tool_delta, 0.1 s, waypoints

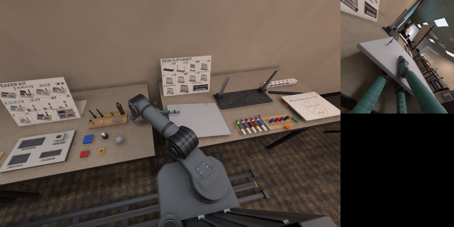R 56 687 527, 98 10 18, 10 -100 2, 15. Base. Camera 734, 0 79 61, 100 0 0

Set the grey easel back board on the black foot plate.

R511519499496505514485 B500500500
